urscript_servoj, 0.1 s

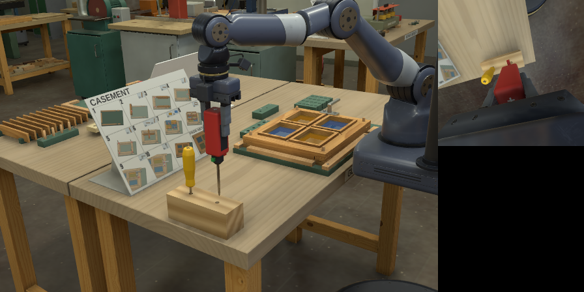R joints -66 60 24 0 96 -24, 321 584 259, 0 0 -100, -100 0 0, 42. Torso joints 571. Base. Camera -336 1410 642, 57 -73 -38, -80 -60 -4
servoj([-1.1508, 1.0399, 0.4194, -0.0019, 1.6783, -0.4187])
rq_move(158)
set_torso([0.571])
set_base([0.000, 0.000, 0.0000])

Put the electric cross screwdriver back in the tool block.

servoj([-1.1562, 1.0743, 0.3604, -0.0015, 1.6969, -0.4099])
rq_move(181)
set_base([0.000, 0.000, -0.0001])
